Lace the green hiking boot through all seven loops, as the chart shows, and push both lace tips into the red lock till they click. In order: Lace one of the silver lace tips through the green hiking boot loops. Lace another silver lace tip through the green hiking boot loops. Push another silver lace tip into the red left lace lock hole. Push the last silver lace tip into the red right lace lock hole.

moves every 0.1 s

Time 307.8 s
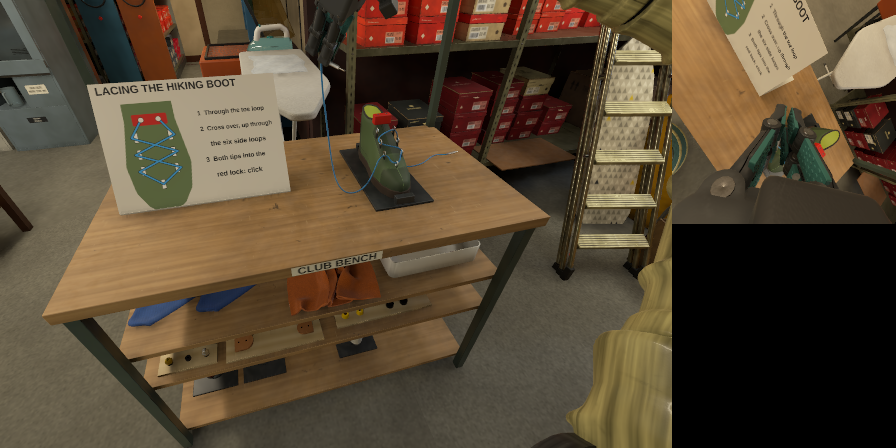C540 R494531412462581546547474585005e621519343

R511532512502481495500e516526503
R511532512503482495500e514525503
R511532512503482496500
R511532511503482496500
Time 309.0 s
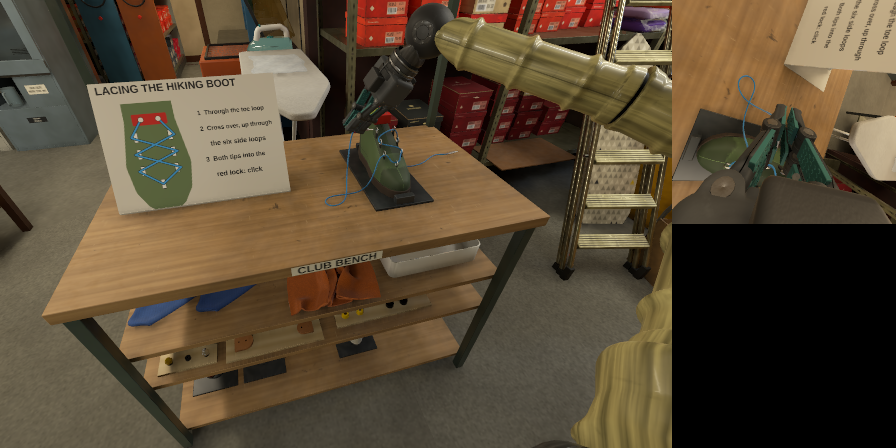C540 R513571425446582521466456583005e637548343

R528520499504482499500
R528517502503486499500
R525514506502490499500
R521510510
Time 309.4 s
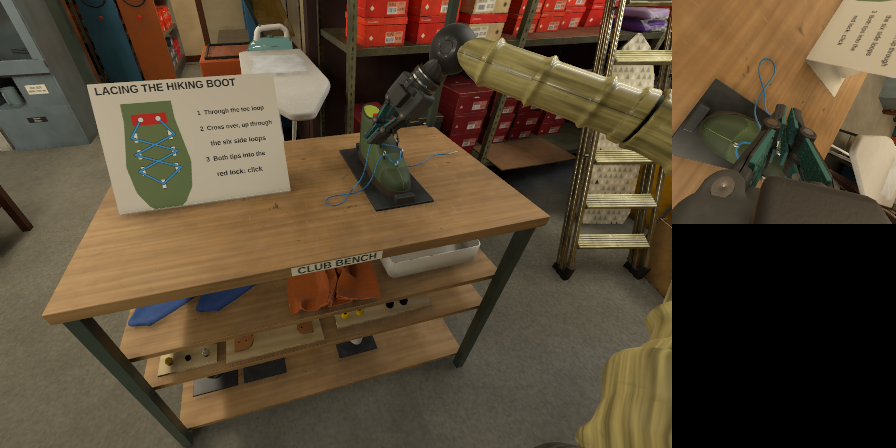C540 R524579427443581514451453573005e643555339

R518507513501498500500
R513505511e502505499
R507503507e500504501
R503501504e500503501
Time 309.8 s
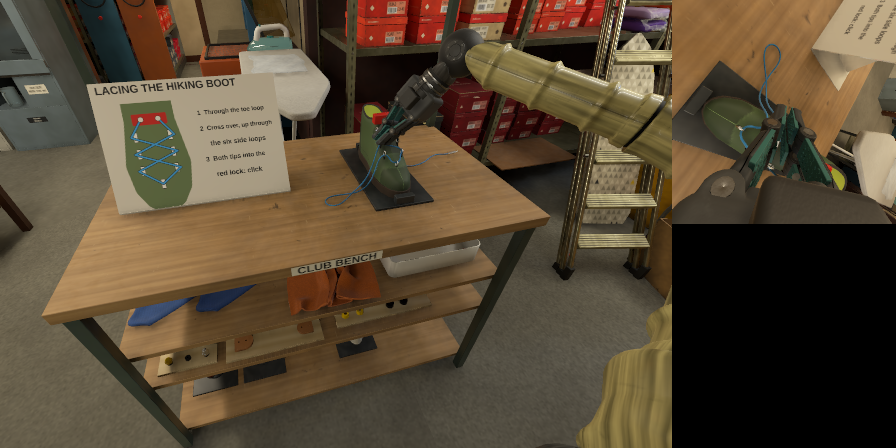C540 R530581431443581514450453573005e644557338

hold
hold
R499499499
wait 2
R500500500
R500502502
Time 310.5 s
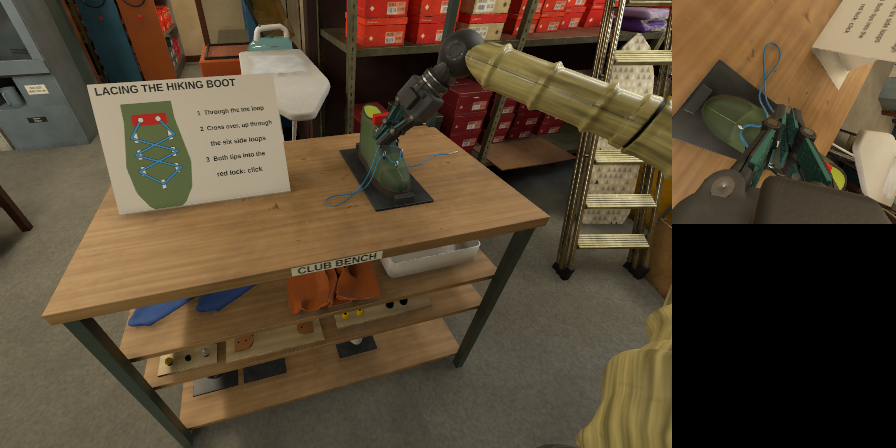C540 R530581431443581514450452573005e644557338

R501503504500500499500
R501503504
R501502504
R501501503501502500500
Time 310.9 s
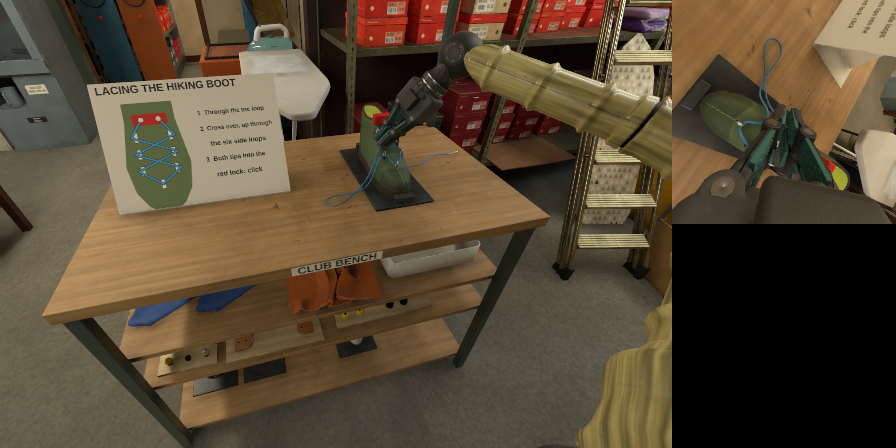C540 R530582433444582514450453573005e643557339

R502501503501504500500
R503500504501504499500
R503500504501504499500
R503501504501504499500
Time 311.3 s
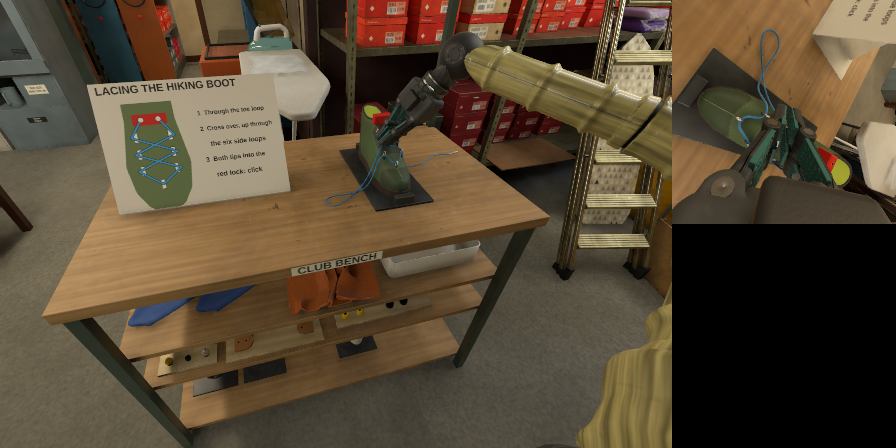C540 R532583435445582518453452574005e644557338

R503501503501504500500
R503500503501505500500
R503500503501507500500
R502500504500509501500
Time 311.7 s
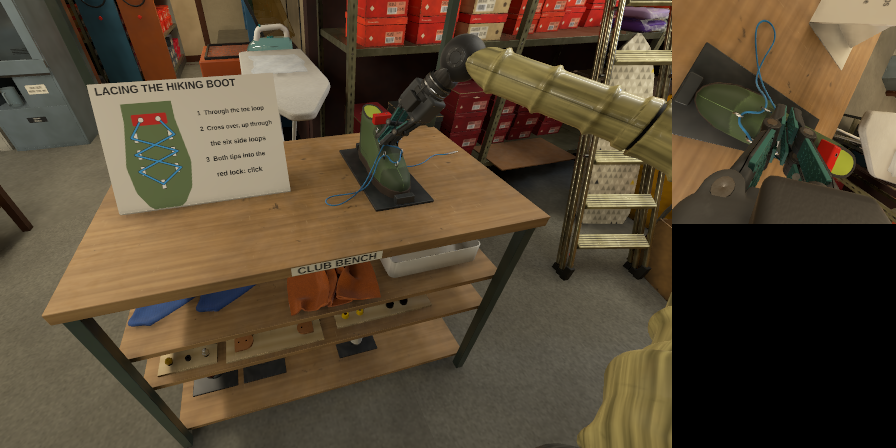C540 R533583437447582523459452577005e645557337

R502499504500510502500
R503499504500510502500
R503499502501508501500
hold
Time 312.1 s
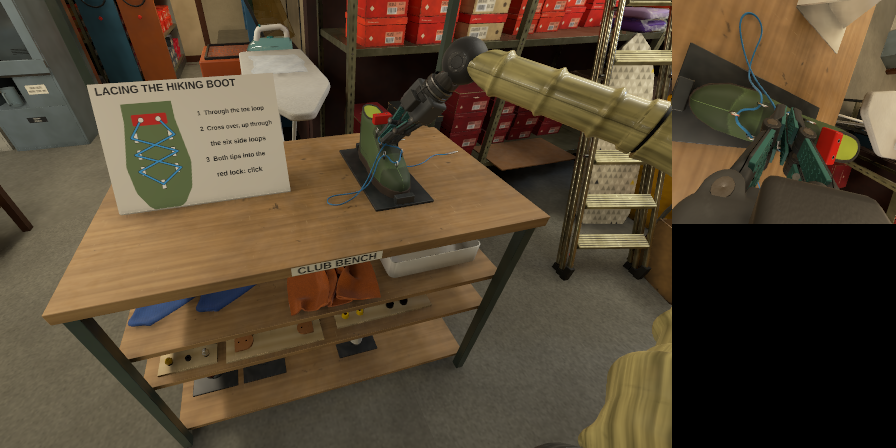C540 R535583438449580531472451582005e646558336

hold
R499500500
hold
hold
R499499499500500500510
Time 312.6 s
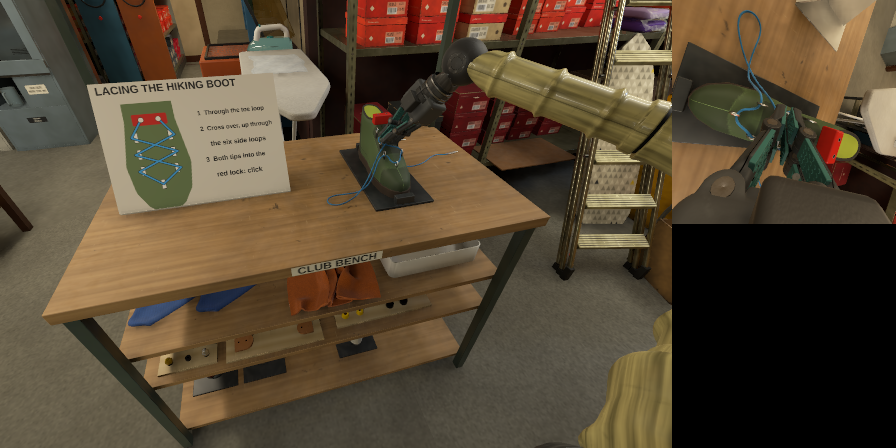C540 R535583439449580531473450582006e646558336

R499499499500500500509
hold
hold
hold
R500496498
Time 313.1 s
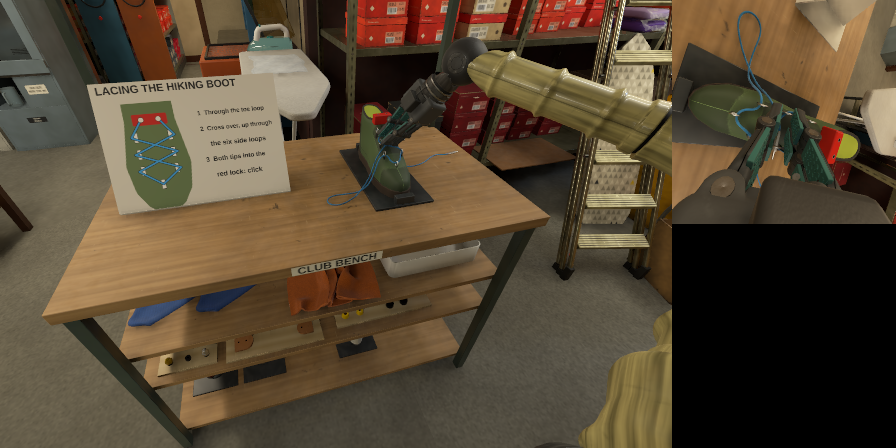C540 R535583438449580531473450582015e646558336

R500492495
R500490494
R499491494
R499494497
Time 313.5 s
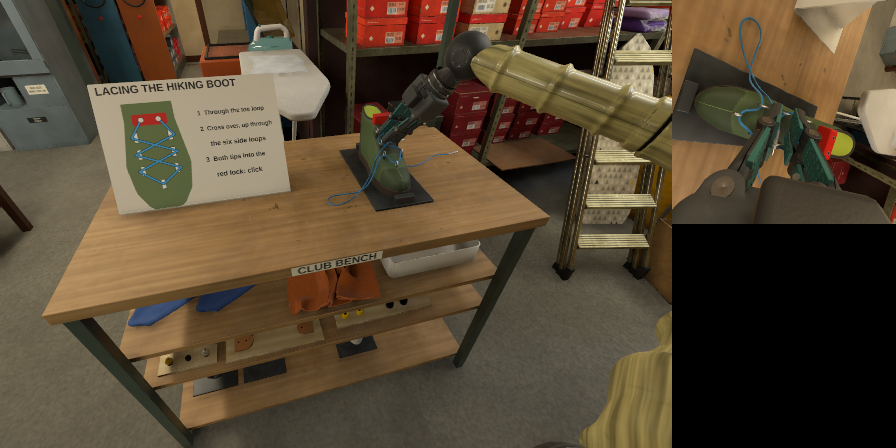C540 R535580436449580531473450582015e647557335

hold
hold
hold
R504500501499501496500
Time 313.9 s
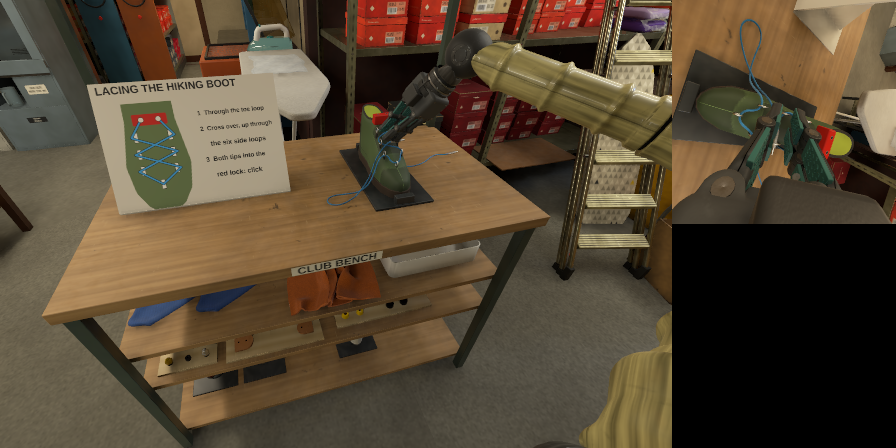C540 R535580436450581531472451583015e647557335

R510501504499502492500
R514501507499503488500e492493507
R517501509499504485500e490492509
R518500510500504483500
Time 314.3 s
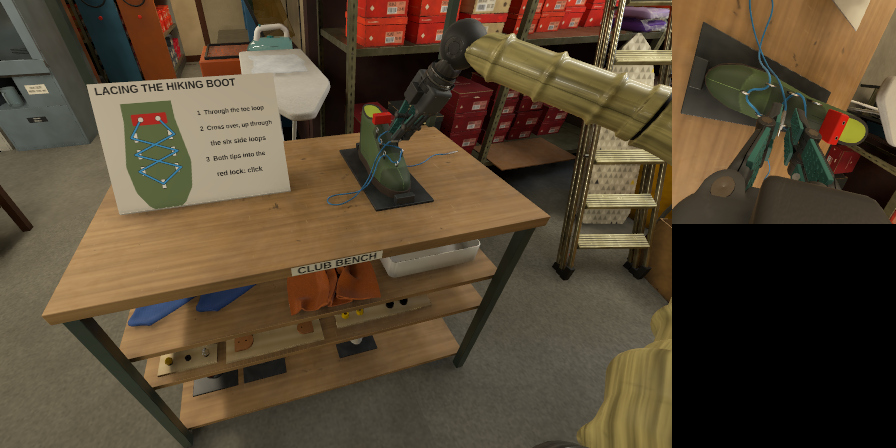C540 R542580440467589532468458585015e644554337

R518500510500504482500
R517501509500504483500
R515505509500504486500
R509509509500503491500
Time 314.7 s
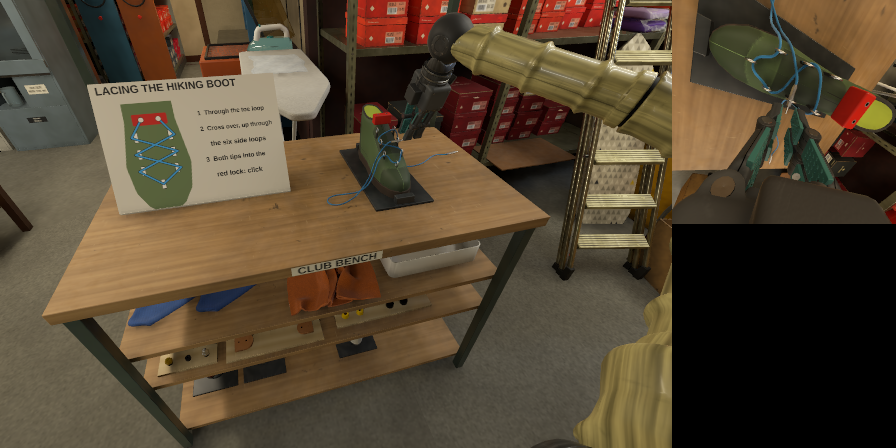C540 R548582443487594533464465586015e639549341

R503514507500501495500
R499513505
R498509503
hold
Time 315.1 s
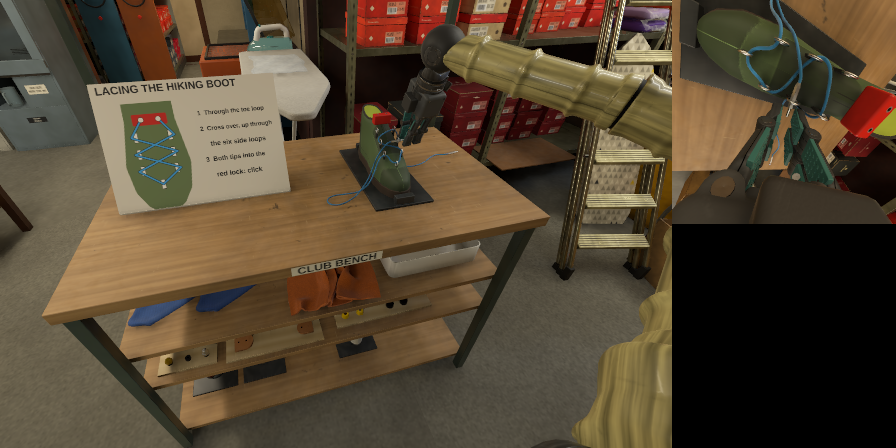C540 R549587446491594533463466587015e638549343

hold
R500500499500500500485
hold
hold
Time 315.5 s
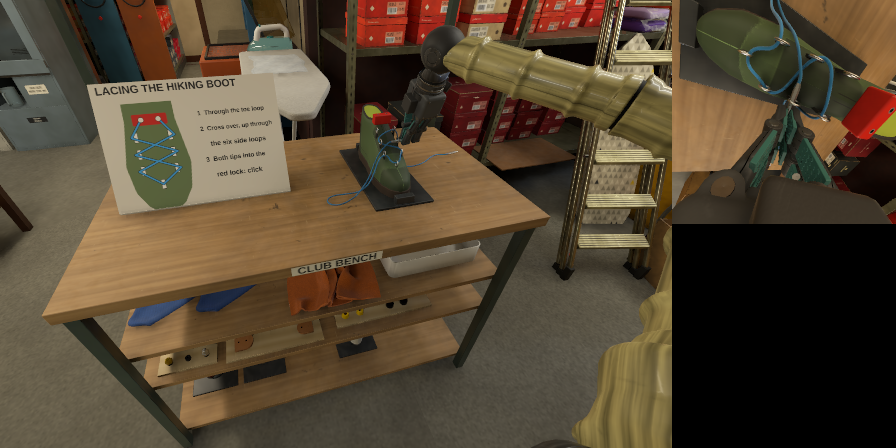C540 R549587446491594533463466587002e638549342

hold
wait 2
R501497500501501498500
R504495501502501495500
R507493503504501491500e497497502
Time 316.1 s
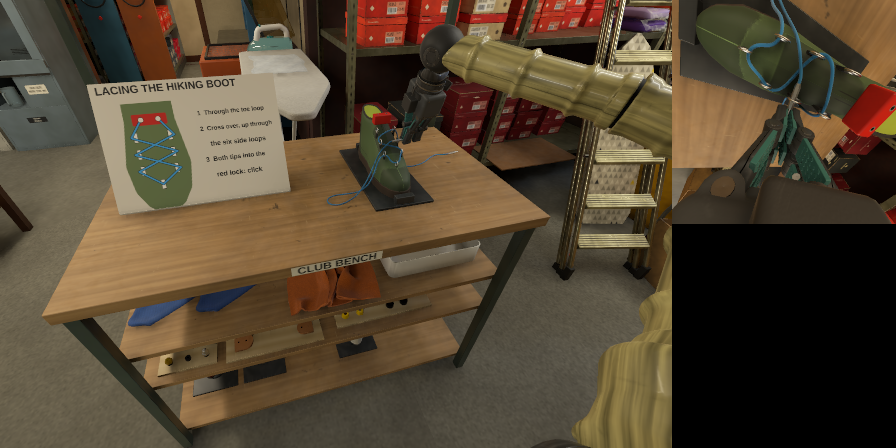C540 R550587446494594534463466587002e637548343

R511492505505501489500
R514492506505500489500
R516492507504500491500
R523494507500501493500
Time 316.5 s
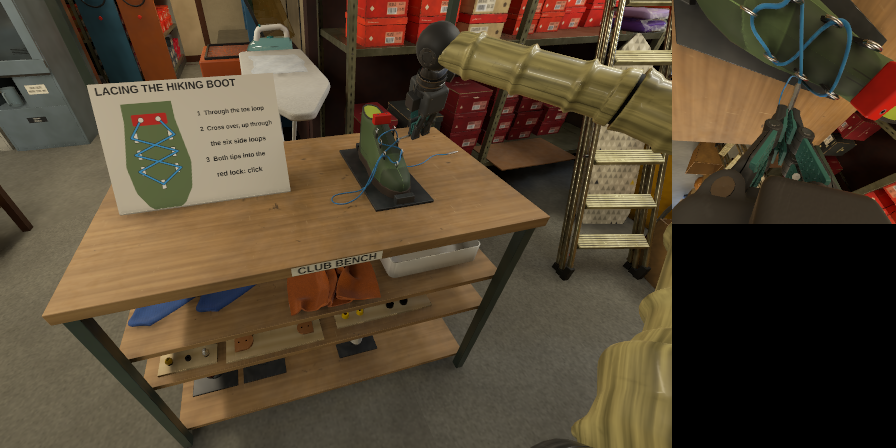C540 R556583449508591540458466584002e637547343

R532500507496503495500
R539509505492507496500e503506499
R543519503490510496500
R540532502488511496500
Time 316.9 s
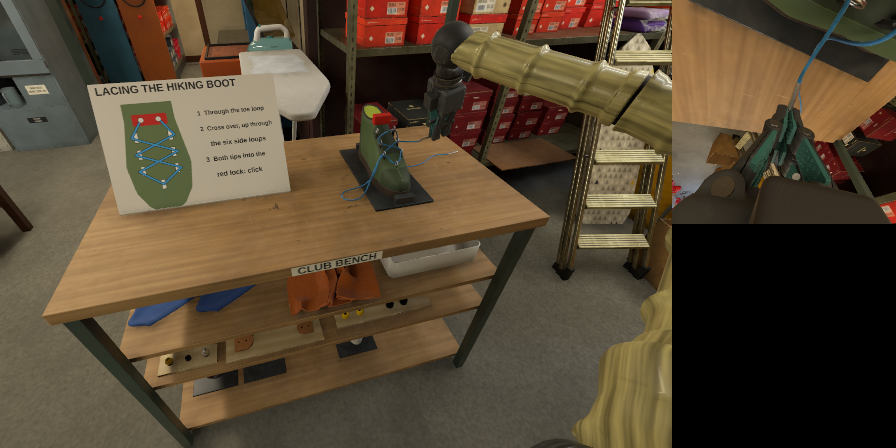C540 R572587451517594530464478591002e638548342

R537540500487512497500
R531542500488512498500
R525540499489510498500e496510506
R512532498492507499500e496510506
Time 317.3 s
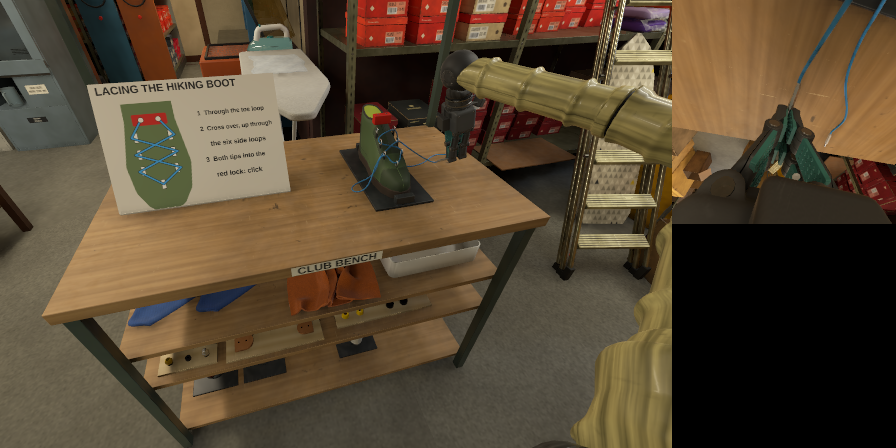C540 R586605452523597509480496598002e636551345

R502523498496504499500e496508506
R495513498
R493507498
R495502498500500500500
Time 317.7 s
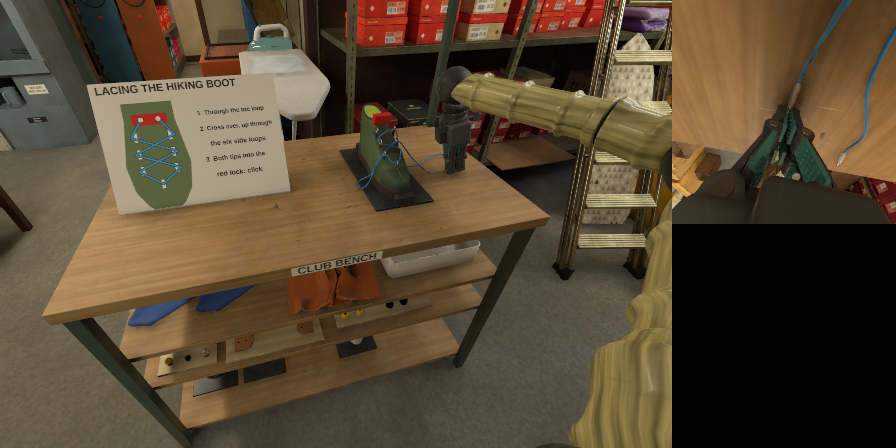C540 R586613451524597504483500599002e635554346

R498500499500500500512
hold
hold
hold
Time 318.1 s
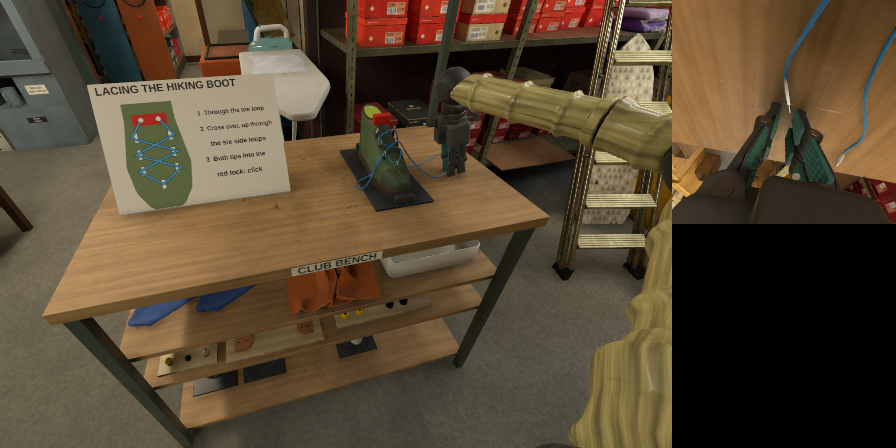C540 R585612451524597504483500599018e635554347

R499500500499500501500
R496498499499500504500
R492496499499500507500
R488494498498500512500
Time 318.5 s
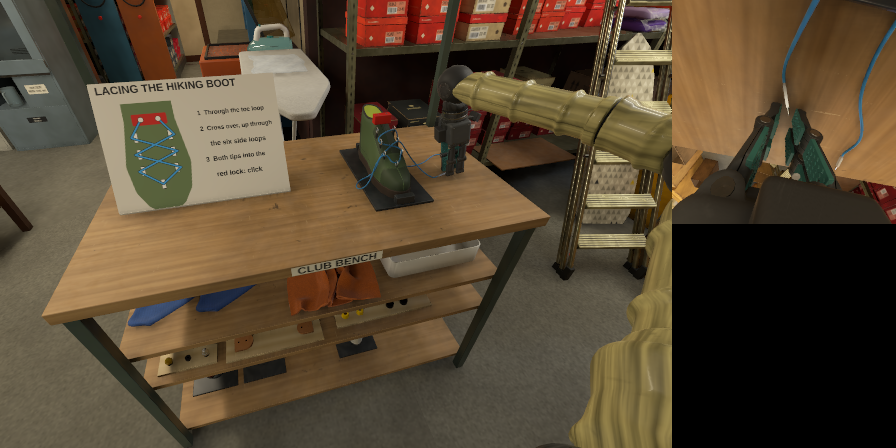C540 R584612450519598503483500599018e635554346

R484495497498500515500
R482497496497500516500
R482499496497500516500
R481499497497500517500
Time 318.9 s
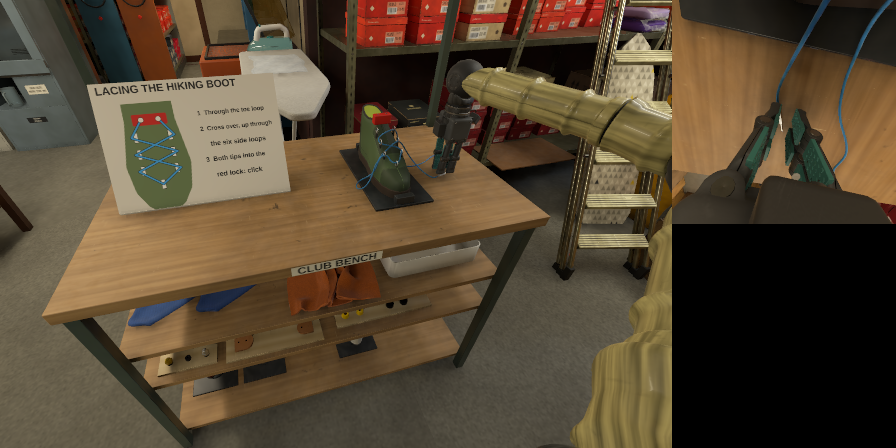C540 R576611449496600499483501599018e637556345

R482500496498500516500
R485500497498500514500
R489499498498500511500
R494499499
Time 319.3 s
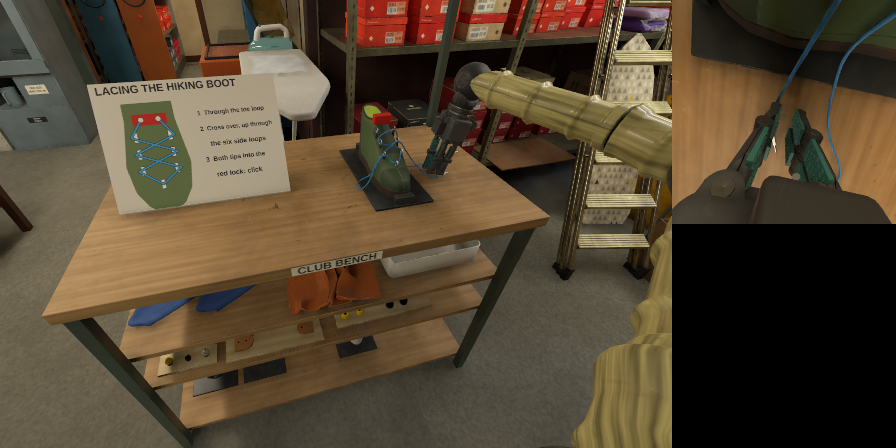C540 R570611448478597496483500599018e639558344

R497500499500500502500
R499499499
hold
hold
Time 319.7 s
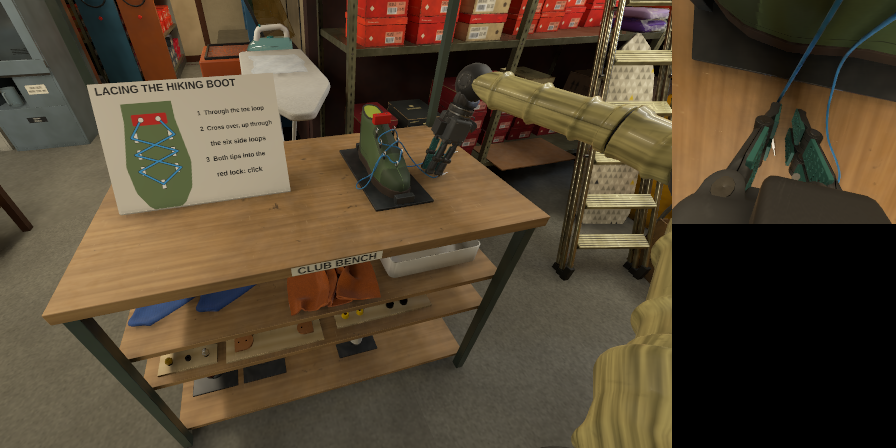C540 R570611448474597495483500599018e639558344

R499498499500495500500e500504500
R500496498500490500500
R500495497500486500500
R500495495500484500500
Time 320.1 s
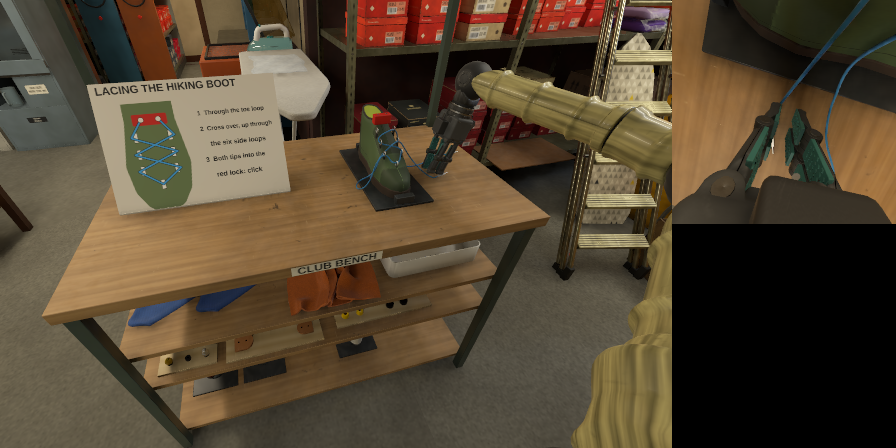C540 R570610447475597492470500595018e638559345

R501496493500483500500
R502499491500483500497
R502503492500486500500
R501507494500490500500
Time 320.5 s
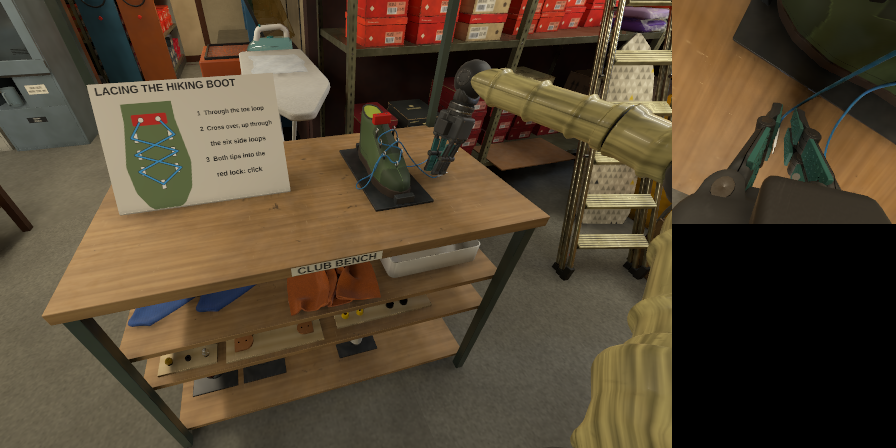C540 R571610444477597487448500586015e638559345

R500509497500494500500
R500509498
R499505499
hold
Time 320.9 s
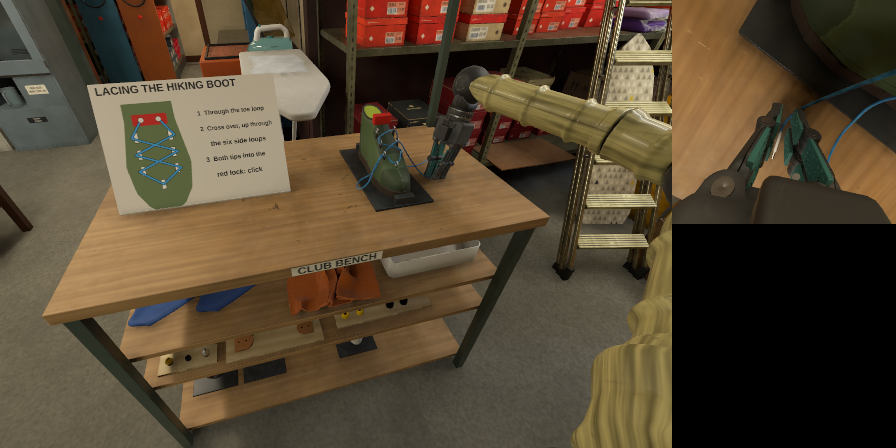C540 R571612444478597486444499583015e638560345

hold
R500502499500501500493
R500502499500501500493
R499502500499500500489
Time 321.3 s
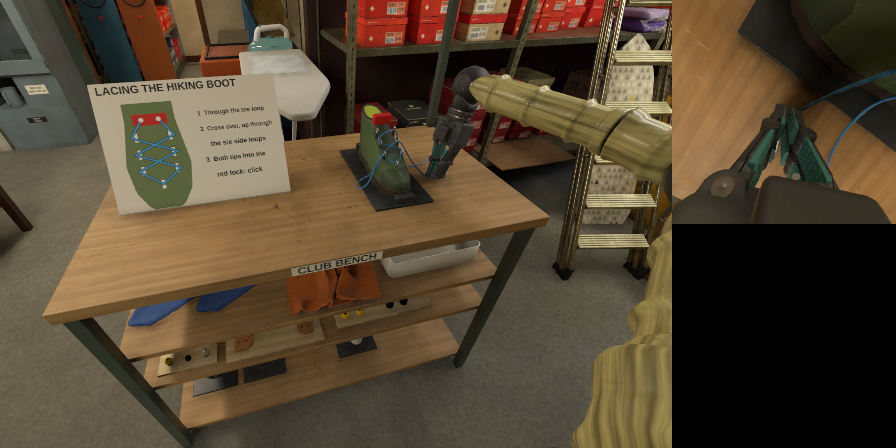C540 R571613444478597486444499583007e638560345

R499502500
hold
hold
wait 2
R500495499
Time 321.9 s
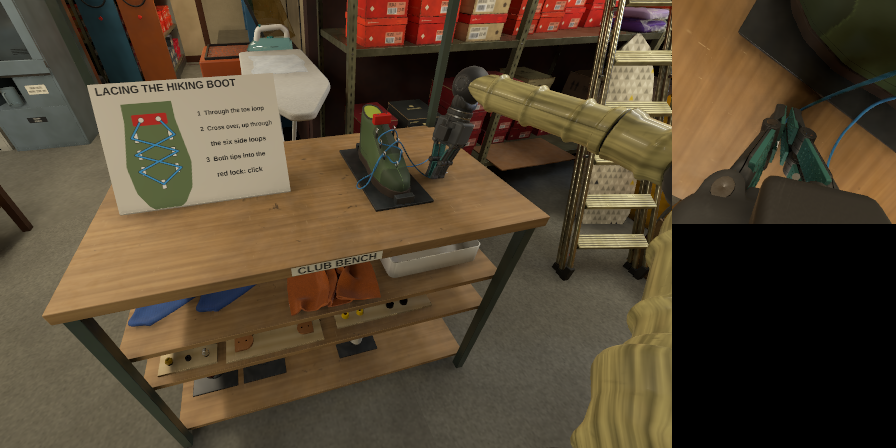C540 R571613444479597486444500583005e638560345

R500486499500502501500
R502473499500506501500e503496496
R504462498500509502500e505495494
R507456498500513503500e507494492
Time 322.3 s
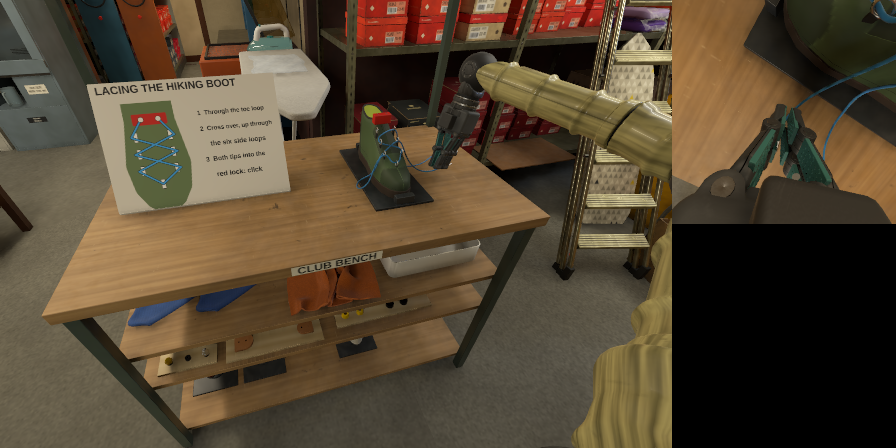C540 R572605443477596487449499586005e639558343

R509454498500516504500
R510454497499518504500
R510453497499519504500
R509453497500518505500
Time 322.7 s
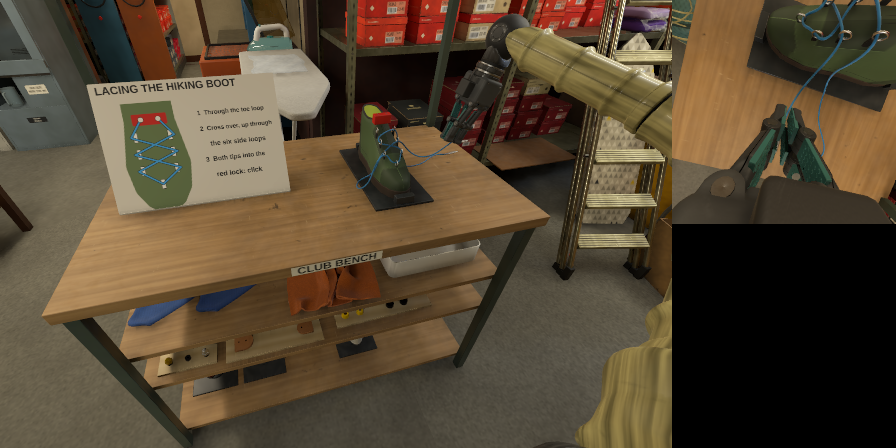C540 R576582442467594494475497597005e643554338

R509454497501518505500
R510454497501518504500e508495489
R510454497501518504500e507496490
R509454497502518504500e506496492
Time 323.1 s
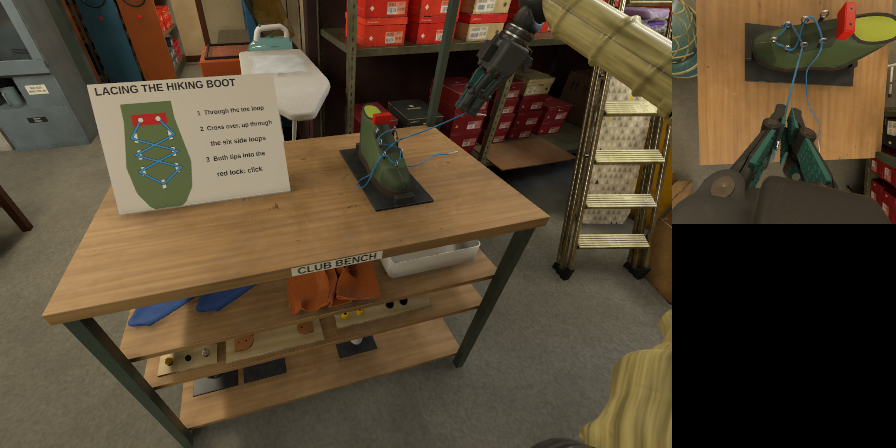C540 R580565442461592504499495600005e646551334

R509454497502519504500e506493490
R509454496502519503500e505491490
R509454496502518503500e503491493
R509454496503518503500
